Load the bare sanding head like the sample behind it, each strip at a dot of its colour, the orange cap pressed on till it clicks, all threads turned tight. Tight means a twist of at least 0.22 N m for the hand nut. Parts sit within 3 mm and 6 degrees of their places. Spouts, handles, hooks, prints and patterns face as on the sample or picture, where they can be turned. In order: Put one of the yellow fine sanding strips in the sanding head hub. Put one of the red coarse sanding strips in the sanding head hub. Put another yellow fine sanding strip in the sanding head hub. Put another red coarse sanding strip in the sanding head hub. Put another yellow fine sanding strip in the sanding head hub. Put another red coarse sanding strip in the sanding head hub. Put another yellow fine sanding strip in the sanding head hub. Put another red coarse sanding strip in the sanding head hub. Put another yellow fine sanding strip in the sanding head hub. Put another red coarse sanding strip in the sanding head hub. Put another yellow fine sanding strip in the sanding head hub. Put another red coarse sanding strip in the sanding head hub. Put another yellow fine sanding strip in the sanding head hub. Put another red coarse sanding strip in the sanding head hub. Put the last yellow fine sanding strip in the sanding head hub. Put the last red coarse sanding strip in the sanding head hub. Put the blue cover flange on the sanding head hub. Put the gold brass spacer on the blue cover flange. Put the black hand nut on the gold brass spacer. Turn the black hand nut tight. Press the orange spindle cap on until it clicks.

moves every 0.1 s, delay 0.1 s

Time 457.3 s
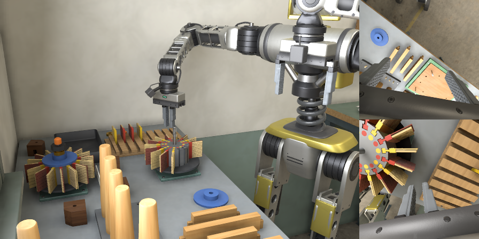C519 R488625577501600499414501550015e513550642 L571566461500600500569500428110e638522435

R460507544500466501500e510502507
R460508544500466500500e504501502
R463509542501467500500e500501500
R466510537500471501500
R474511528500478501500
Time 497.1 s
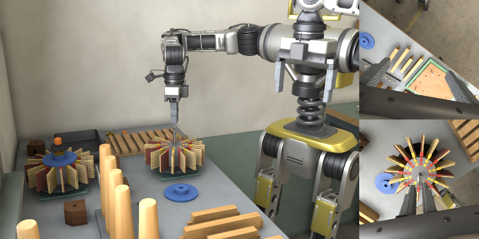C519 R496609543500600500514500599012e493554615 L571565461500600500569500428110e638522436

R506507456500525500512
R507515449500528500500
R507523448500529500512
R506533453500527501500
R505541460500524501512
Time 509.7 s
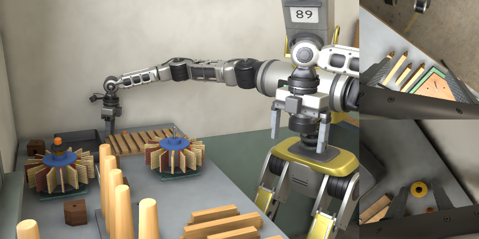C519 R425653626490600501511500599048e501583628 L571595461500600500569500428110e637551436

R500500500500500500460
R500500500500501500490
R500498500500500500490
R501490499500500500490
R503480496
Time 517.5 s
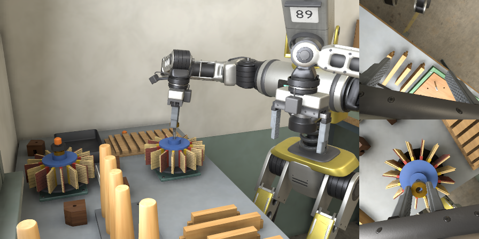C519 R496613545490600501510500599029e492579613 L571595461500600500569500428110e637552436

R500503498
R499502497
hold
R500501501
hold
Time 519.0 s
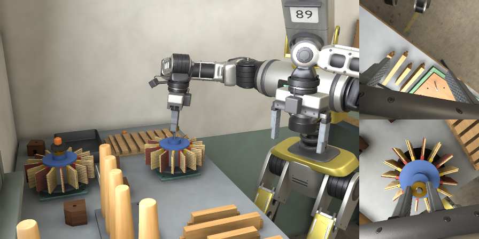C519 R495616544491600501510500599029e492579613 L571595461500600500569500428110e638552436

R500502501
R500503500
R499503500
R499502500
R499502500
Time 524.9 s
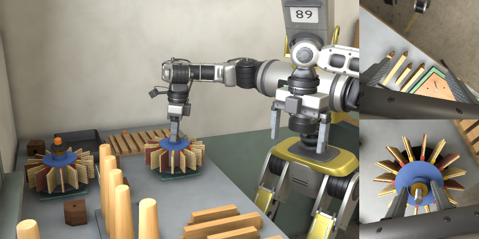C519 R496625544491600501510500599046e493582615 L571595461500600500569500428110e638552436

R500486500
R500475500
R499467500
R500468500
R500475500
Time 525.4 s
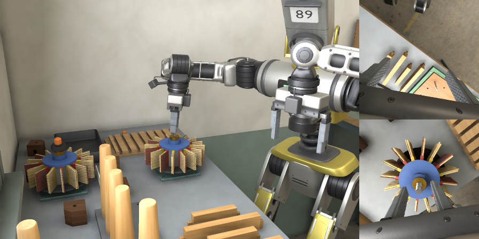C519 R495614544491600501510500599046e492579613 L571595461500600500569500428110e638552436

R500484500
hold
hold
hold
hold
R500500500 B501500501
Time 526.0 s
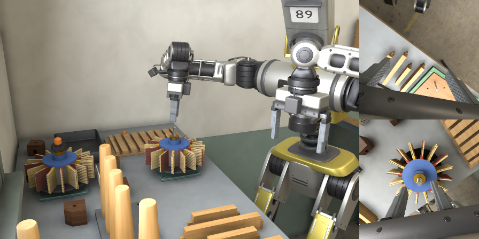C519 R495607544491600501510500599046e492577611 L571595461500600500569500428110e637552436

B505500510
B514500526
R500500498 L500501499 B524501543
R499501497 L500501498 B531502556
B534502562
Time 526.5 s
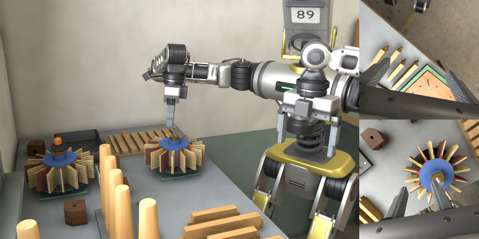C519 R492607528491600500501500600046e484577598 L575595452500600500576500435110e642552434

B533502561
B529501554
B523501541
B514500524
L500500501
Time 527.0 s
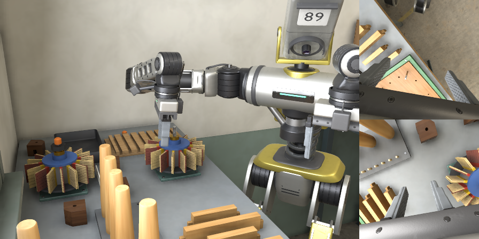C519 R489607493492600499481500598046e466578557 L586595435500600500587500451110e656552431

R500499502
R500499502
hold
L499500499
hold
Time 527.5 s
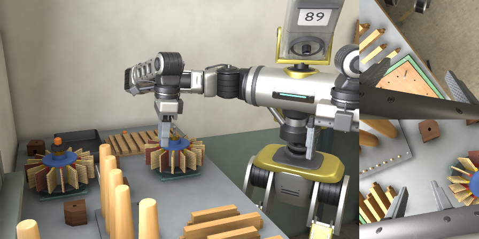C519 R489607493491600498480500598046e466577555 L586595435500600500587500452110e657552431

hold
hold
R489500506500500501500
R477501512499499502503
R464502518498498503500
R455502523498498505500
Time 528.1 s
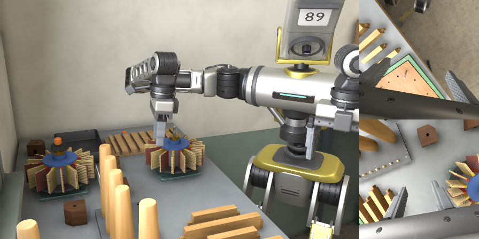C519 R484607495490599498480500598049e466578560 L586595435500600500587500452110e657552431

R449502526499498506500
R448503527499497505500
R447504527498497505500
R447504528498498506503
R448505528498498506500
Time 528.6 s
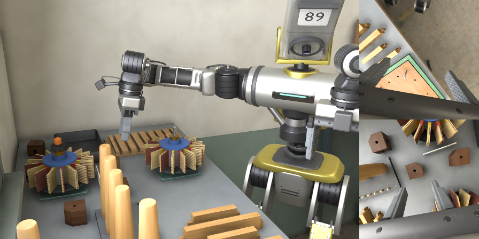C519 R456609509482598494475502597049e471577581 L586595435500600500587500452110e657552431

R448506527498498506500
R447506526499498506500
R447507526499497506500
R448509526499497505500
R448510527498498506503
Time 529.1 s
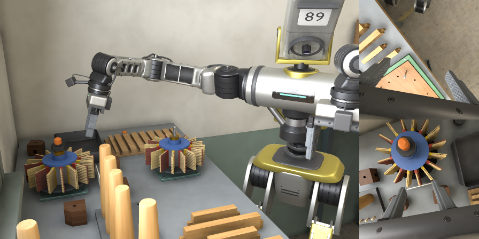C519 R427612524472595490471502596052e477575591 L586595435500600500587500452110e657552431

R449511526498498506500
R449513525499498506500
R449516524499498506500
R450518524498498505500
R452522523498498505500
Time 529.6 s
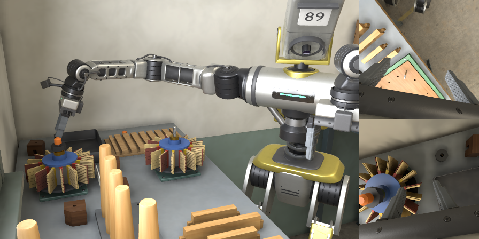C519 R398619539463592486467501594055e476575590 L586595435500600500587500452110e657552431

R455527521499498505503
R462533517499498505500
R471537512499499504500
R484533506
R494526500
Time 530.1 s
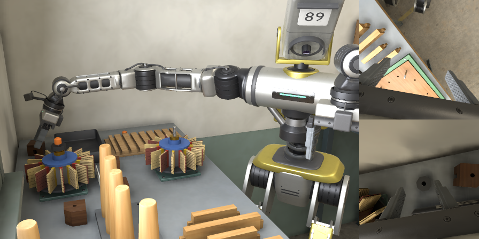C519 R376634550456588483464500593058e470581577 L586595435500600500587500452110e657552431

R499514498
R500505498
hold
hold
hold
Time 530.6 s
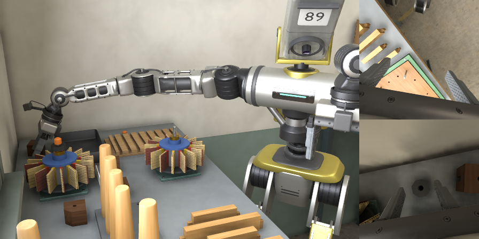C519 R374641551455588483464500593058e469584573 L586595435500600500587500452110e657552431

hold
R501500499
hold
hold
R500500499
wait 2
R498509500500499500500
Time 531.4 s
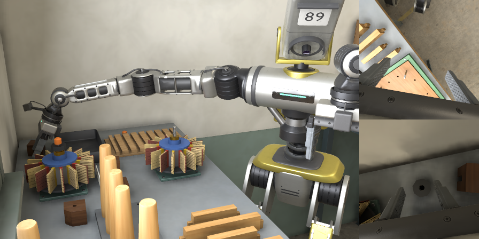C519 R374641550455588483464500593058e469584574 L586595435500600500587500452110e657552431

R496518501
R497521501
R499519500
R500513500
R500508500
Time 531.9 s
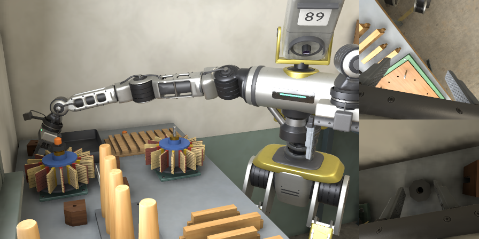C519 R373651550456588482463500593058e468588568 L586595435500600500587500452110e657552431

hold
R500501500500500500460
R500500501500500500460
R500500500500500500460
R500500500500500500490
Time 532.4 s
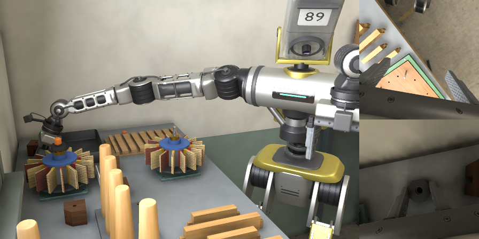C519 R373652550456588482463500593040e468589568 L586595435500600500587500452110e657552431

R500498500500500500490
R500488500500500500490
R502476500500499500500
R510463497501495499500
R520455493503491498500
R531455490504486496500
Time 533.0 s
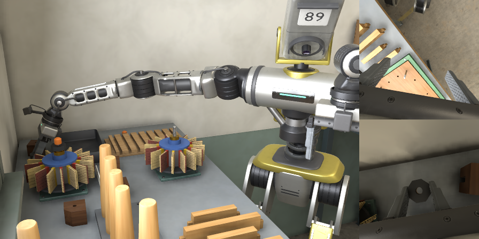C519 R375642550457588482460499592040e469584574 L586595435500600500587500452110e657552431

R539460487505482495500
R546467484506479495500
R550472482505476495500
R553476482504474494500
R555479481504473494500
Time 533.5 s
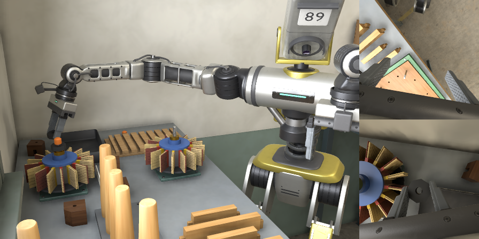C519 R397621543470593478431495572040e476574590 L586595435500600500587500452110e657552431

R556482480503473495500e510495514
R557485480502472495500e509498512
R558487480500471495500e508498510
R558488480499471495500e507497508
R558490480498471495500e506499507
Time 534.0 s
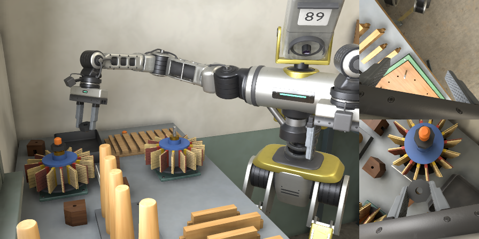C519 R428611533490596473404498528040e483571599 L586595435500600500587500452110e657552431

R559491479497471495500e505501506
R559493479495471496500e504500504
R559494480494471496500e503501503
R559495479493471496500e501503502
R558496479492472497500e499505500
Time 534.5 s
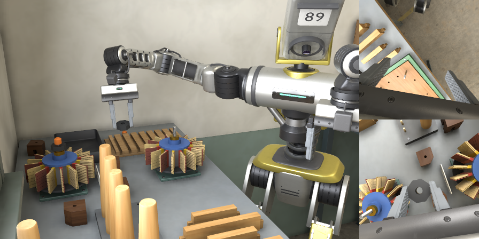C519 R460607522512594468403504475040e486571602 L586595435500600500587500452110e657552431

R554499481491475497500
R547501483491478497500
R534503488493484498500
R521505492496490499500
R510504496498495499500
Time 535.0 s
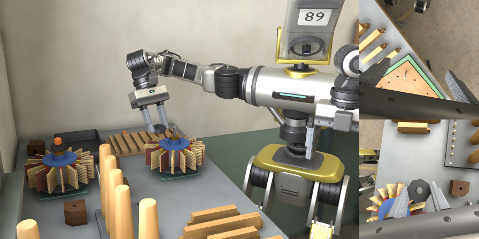C519 R487607514530589465423501436040e485573602 L586595435500600500587500452110e657552431

R503501498499498499500
hold
hold
hold
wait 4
R500500501 B496500495
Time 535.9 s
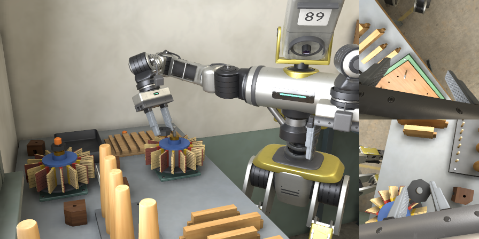C519 R489608513533588465426500433040e485573602 L586595435500600500587500452110e657552431

B484500481
B471501464
R500499503 L500498503 B463502454
R500499502 B465501456
B475501469
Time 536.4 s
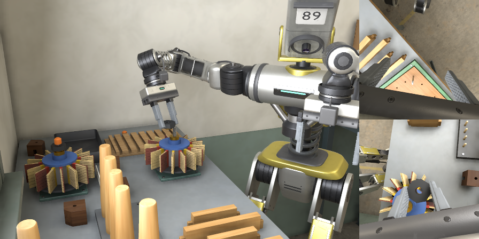C519 R493608533529588462420500440040e498573621 L582595446500600500582500443110e652551434

B490500487
R500500497 L500502498
R499501497
hold
hold
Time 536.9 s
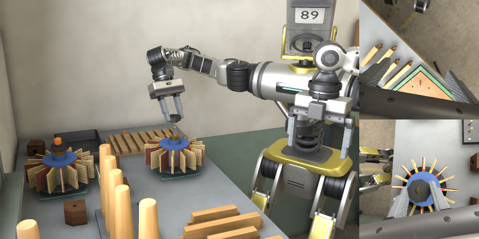C519 R496608543527588460417501445040e506573632 L580595452500600500579500439110e650552437

hold
R500501500
R500506500
R500511500
R500509500
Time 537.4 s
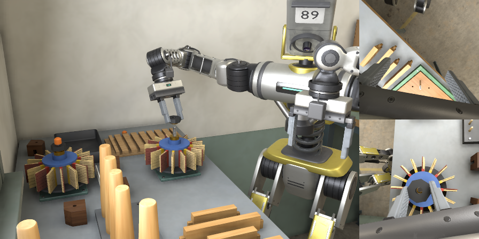C519 R496610543527588460417500445040e506573632 L580595452500600500579500439110e650552437

R500505499
R500504500
R501506500
hold
hold
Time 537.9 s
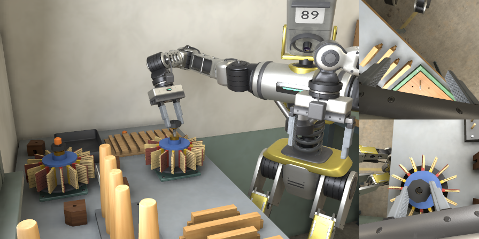C519 R497613543527588460417501445040e507572633 L580595452500600500579500439110e650552437

hold
R499506500
R499511500
R500512500
R500511501
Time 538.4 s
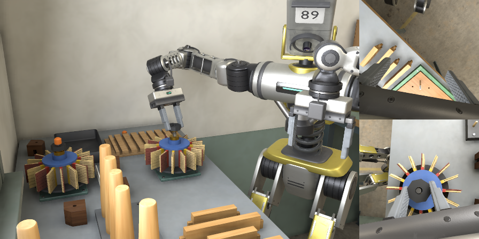C519 R496616543527588460417501445040e507572633 L580595452500600500579500439110e650552437

R500508500
R500505500
hold
hold
R499500500
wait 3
R500500500
hold
hold
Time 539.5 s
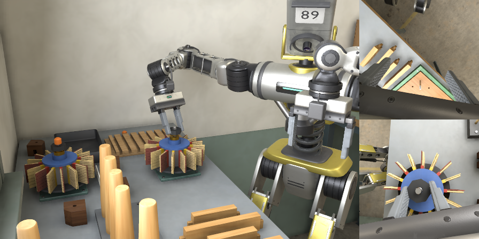C519 R497619543527588460417500445040e507572633 L580595452500600500579500439110e650552437

hold
R500500500500500500516
hold
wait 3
R500501500502500501500
R499502500505500503500
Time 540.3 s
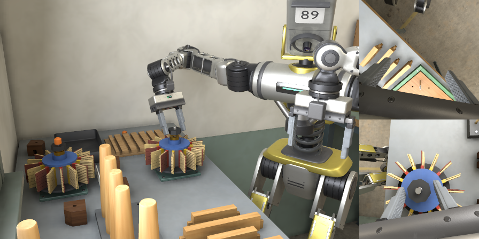C519 R497619543527588460417500445056e507572633 L580595452500600500579500439110e650552437

R499503500509500505500
R500502501512500508500
R499501501513500509500
R499501501514500509500
R499501501514500509500
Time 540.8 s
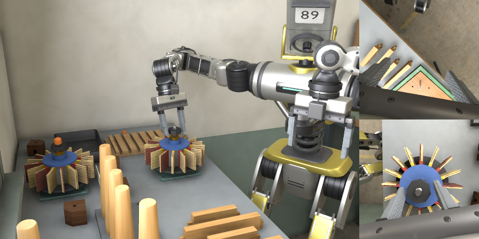C519 R496620544516596476417500445056e501573627 L580595452500600500579500439110e650552437

R499501501513500509500
R500501501511500507500
R500500501509500505500
R500500501505500503500
hold
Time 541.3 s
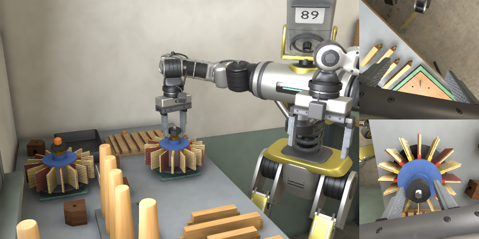C519 R496620544502600499417501445056e491577616 L580595452500600500579500439110e650552437

hold
R500500500500478500496
R500500500500456500500
R500500500500449500500
R500500500500449500500
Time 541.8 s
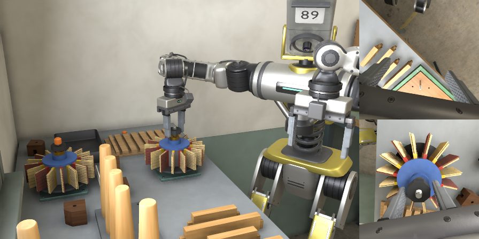C519 R496620544500600500439500421052e490577615 L580595452500600500579500439110e650552437

R500500500500449500500
R500500500500448500500
R500500500500448500500
R500500500500452500500
R500500500500471500500
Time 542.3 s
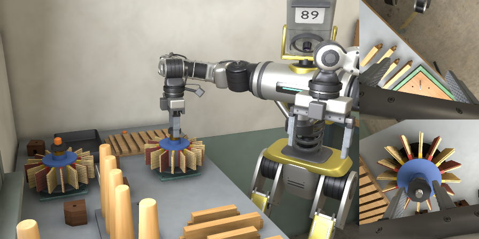C519 R496620544500600500532500405052e490577615 L580595452500600500579500439110e650552437

R500500500500490500500
hold
hold
R500500500500501500460
R500500500500500500460
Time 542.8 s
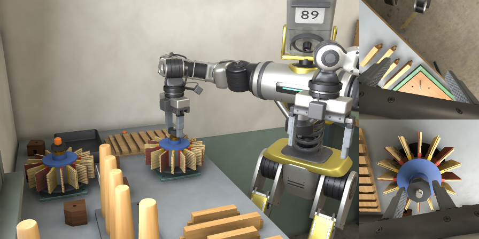C519 R496620544500600500556500417052e490577615 L580595452500600500579500439110e650552437

R500500500500500500460
hold
R500500500500504500500
R500500500500522500500
R500500500500542500500
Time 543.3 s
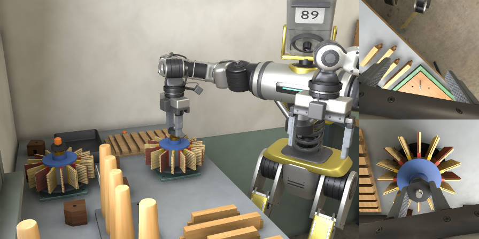C519 R496620544500600500553500416040e490577615 L580595452500600500579500439110e650552437

R500500500500551500500
R500500500500552500500
R500500500500552500500
R500500500500553500500
R500500500500553500500
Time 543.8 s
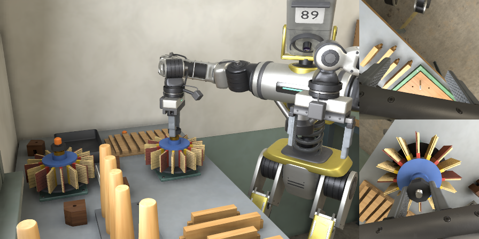C519 R496620544500600500466500406040e490577615 L580595452500600500579500439110e650552437

R500500499500553500500
R500500499500553500500
R500500499500552500500
R500500499500552500500
R499500499500553500500
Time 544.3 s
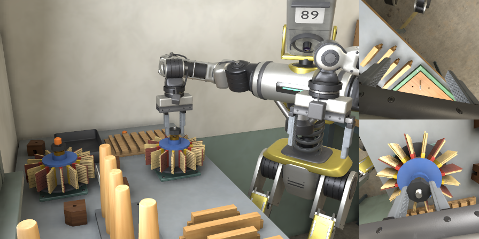C519 R496620544500600500402500478040e490577615 L580595452500600500579500439110e650552437

R499500499500553500500
R499500499500552500500
R499500499500552500500
R499500499500553500500
R499500499500553500500
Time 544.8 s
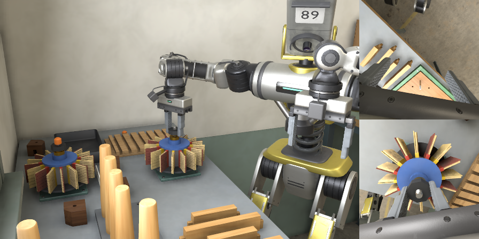C519 R496620544500600500429500570040e490577616 L580595452500600500579500439110e650552437

R499500499500553500500
R499500499500553500500
R499500500500552500500
R499500500500552500500
R499500500500553500500
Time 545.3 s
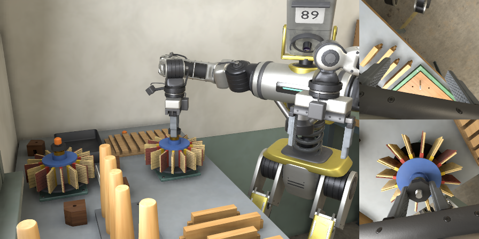C519 R496621544500600500521500598040e490577615 L580595452500600500579500439110e650552437

R499500500500553500500
R499500500500549500500
R499500500500530500500
R499500500500510500500
R499500500500502500500
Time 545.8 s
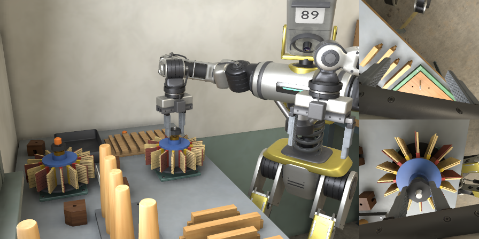C519 R496621544500600500588500548040e490577615 L580595452500600500579500439110e650552437

hold
hold
R499500500500500500512
hold
hold
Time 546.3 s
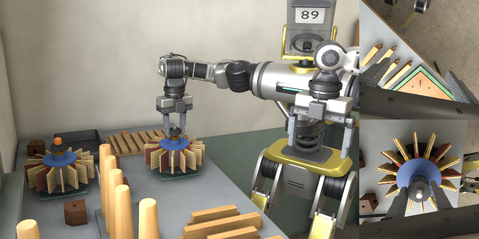C519 R496621544500600500589500546052e490577615 L580595452500600500579500439110e650552437

hold
R500500500500496500500
R500500500500478500500
R500500500500458500500
R500500501500450500500
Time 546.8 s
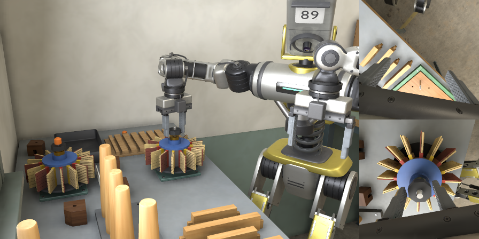C519 R496621544500600500576500566052e490577615 L580595452500600500579500439110e650552437

R500500501500449500500
R500500500500449500500
R500500499500449500500
R500500500500448500500
R500500500500448500500
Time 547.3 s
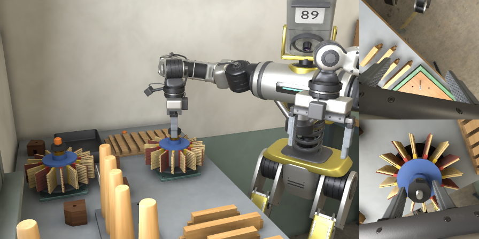C519 R496621544500600500488500599052e490577615 L580595452500600500579500439110e650552437

R500500500500449500500
R500500500500449500500
R500500500500449500500
R500500500500449500500
R500500500500448500500
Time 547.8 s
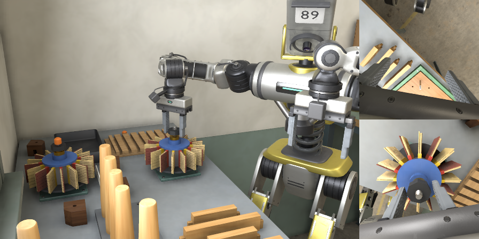C519 R496621544500600500411500545052e490577615 L580595452500600500579500439110e650552437

R500500500500448500500
R500500500500449499500
R500500500500449499500
R500500500500449500500
R500500500500449500500
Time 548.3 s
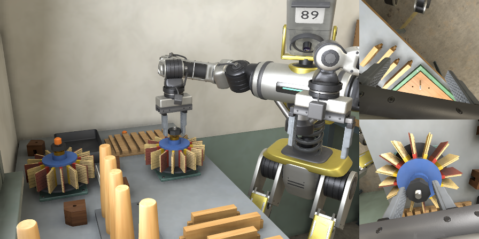C519 R496621544500600500413500451052e490577615 L580595452500600500579500439110e650552437

R500500500500448500500
R500500500500448500500
R500500500500449500500
R500500500500449500500
R500500500500449499500
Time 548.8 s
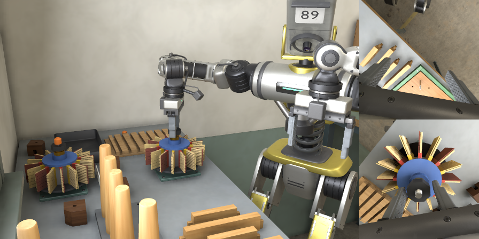C519 R496621544500600500493500400052e490577615 L580595452500600500579500439110e650552437

R500500500500449499500
R500500500500449500500
R500500500500448500500
R500500500500448500500
R500500500500452500500
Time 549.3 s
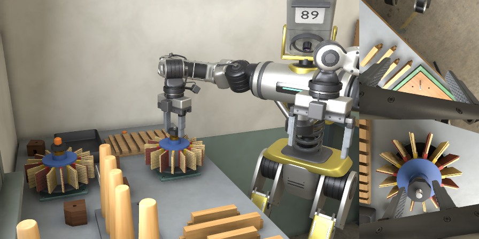C519 R496621544500600500579500439052e490578615 L580595452500600500579500439110e650552437

R500500500500471500500
R500500500500490500500
hold
hold
R500500500500501500460
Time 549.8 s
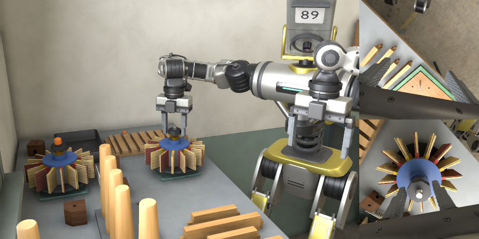C519 R496621544500600500596500471052e490578615 L580595452500600500579500439110e650552437

R500500500500500500460
R500500500500500500460
R499500500500500500490
R499500500500504500490
R499500500500522500490
